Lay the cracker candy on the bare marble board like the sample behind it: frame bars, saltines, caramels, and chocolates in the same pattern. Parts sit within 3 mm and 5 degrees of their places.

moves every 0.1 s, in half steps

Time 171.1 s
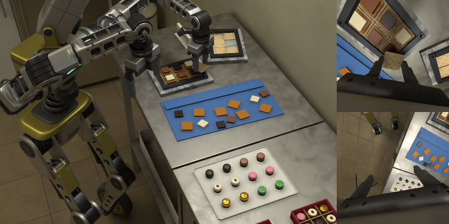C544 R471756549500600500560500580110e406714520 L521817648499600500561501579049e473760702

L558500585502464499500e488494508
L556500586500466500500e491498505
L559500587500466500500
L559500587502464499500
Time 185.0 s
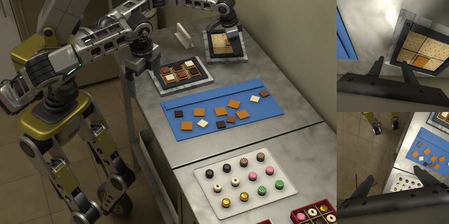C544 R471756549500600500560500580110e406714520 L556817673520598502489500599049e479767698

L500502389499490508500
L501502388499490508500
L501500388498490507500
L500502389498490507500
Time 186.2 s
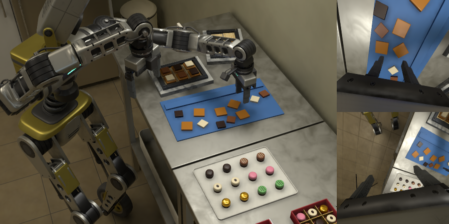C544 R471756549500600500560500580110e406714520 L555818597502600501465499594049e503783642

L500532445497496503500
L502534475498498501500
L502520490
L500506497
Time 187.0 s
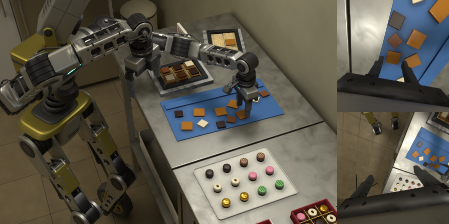C544 R471756549500600500559500580110e406714520 L555824588500600500463500593049e502784635

L497518500
L497522500
L500522500500498500500
L500516500
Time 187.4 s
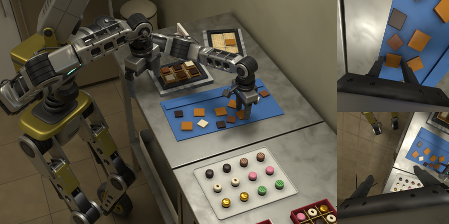C544 R471756549500600500560500580110e406714520 L555828588500600500462500593049e502786635

L500508500
hold
hold
L500506500500500500496
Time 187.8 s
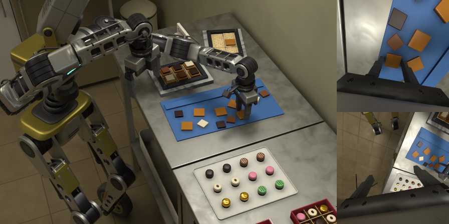C544 R471756549500600500560500580110e406714520 L555828588500600500462500593049e502786635

hold
hold
L500506500500500500496
hold
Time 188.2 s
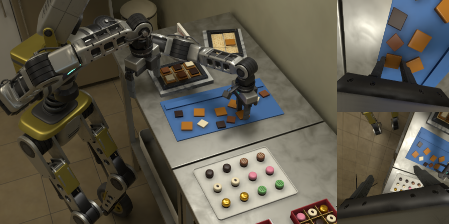C544 R471756549500600500559500580110e406714520 L555829589500600500462499592041e502787635

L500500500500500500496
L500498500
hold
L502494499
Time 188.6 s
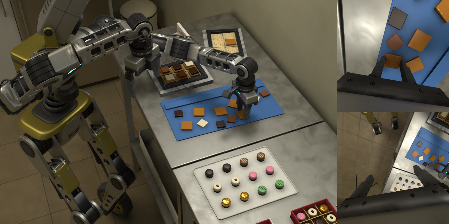C544 R471756549500600500560500580110e406714520 L555829589500600500462499592040e502787635

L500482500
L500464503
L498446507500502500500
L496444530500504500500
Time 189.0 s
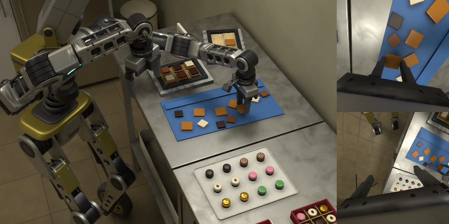C544 R471756549500600500559500580110e406714520 L555820590500600500463500593040e502784635

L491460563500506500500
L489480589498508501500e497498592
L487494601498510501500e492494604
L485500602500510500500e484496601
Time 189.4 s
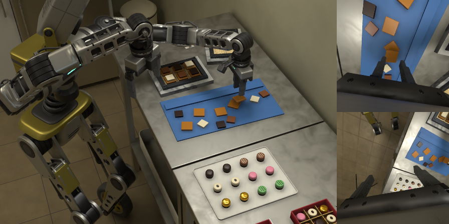C544 R471756549500600500559500580110e406714520 L553816610501600500469501595037e502783653

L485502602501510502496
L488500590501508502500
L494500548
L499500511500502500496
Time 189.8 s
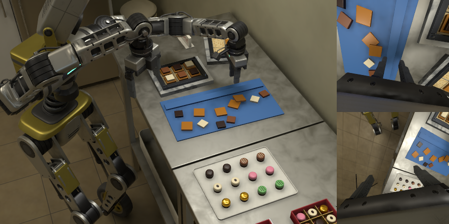C544 R471756549500600500560500580110e406714520 L550816624500600500474500596029e498782669

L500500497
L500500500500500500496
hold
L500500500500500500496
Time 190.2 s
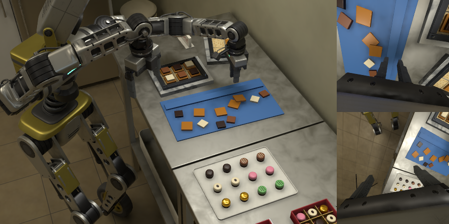C544 R471756549500600500560500580110e406714520 L551816624500600500474500597025e498782669

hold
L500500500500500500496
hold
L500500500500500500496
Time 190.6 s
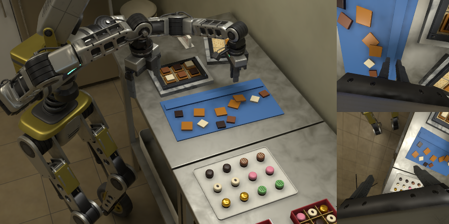C544 R471756549500600500559500580110e406714520 L551816624500600500474500597013e498782669

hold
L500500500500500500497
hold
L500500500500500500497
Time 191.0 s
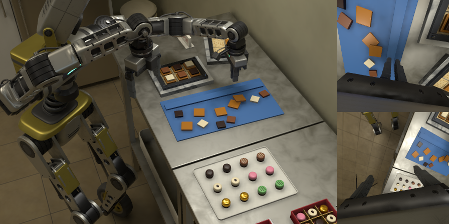C544 R471756549500600500559500580110e406714520 L550816624500600500474500597005e498782669

hold
L502500493498500501540
L507500478494500502540
L513502460488500505540
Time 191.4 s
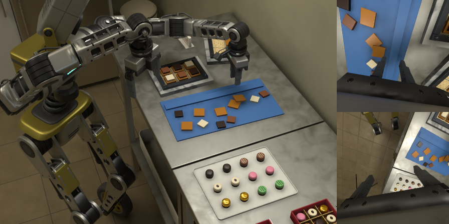C544 R471756549500600500559500580110e406714520 L552816621499600497474503597045e498782667

L518508442485500507512
L520516441485500507500
L513526463491500505500
L505528485496500501500
